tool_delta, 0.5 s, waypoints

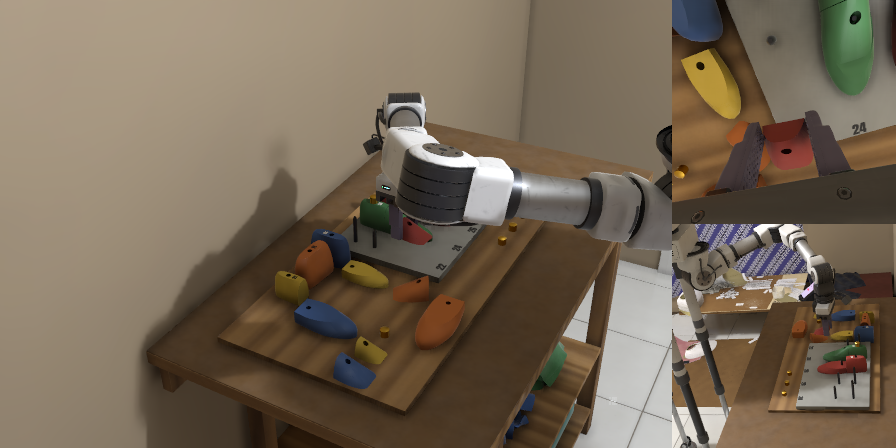R 91 827 1288, 1 100 -1, 61 1 80, 39. Base. Camera 928, -2 54 84, 100 4 0

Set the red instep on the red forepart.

R561607494500500491489 B500500500
